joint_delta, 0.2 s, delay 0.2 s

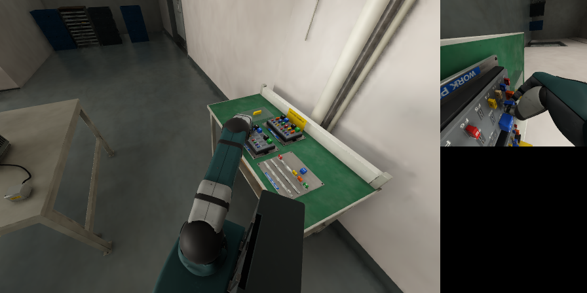R joints 86 68 64 -8 -58, 94 -794 878, -48 -52 -71, 73 -69 1, 0, tips 16 38 124, 16 56 125, 6 45 63. Torso joints 666. Base. Head -68 46. Camera -30 98 1618, 26 -64 -72, -93 -38 0

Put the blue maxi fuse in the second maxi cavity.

R502507494499499501t503518493i503481492m500500500 B500500500 E501500
